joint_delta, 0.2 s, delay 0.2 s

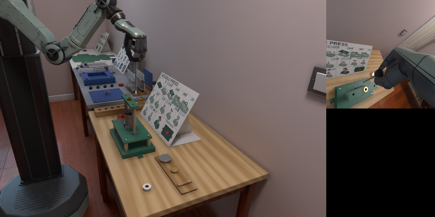R joints -59 38 101 -7 -102 6, 426 561 1185, 2 -2 -100, 65 76 0, 14, tips 20 33 148, 20 78 150, 8 54 76, -14 52 67. Torso joints 765. Base. Camera 1431 277 1397, -84 36 -40, 38 93 3

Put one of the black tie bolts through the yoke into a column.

R583517473555517434486t501514496i502485496m500500500r500500500 B500500500
